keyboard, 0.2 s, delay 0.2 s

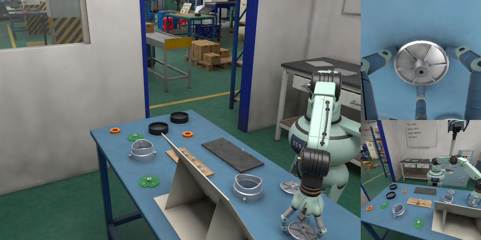R 389 733 808, 1 100 0, -47 0 88, 86, tips 0 -50 147, 45 25 147, -44 26 147. Base. Camera 749, 0 39 92, 100 0 0

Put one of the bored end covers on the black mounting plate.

> r12 w1 x18
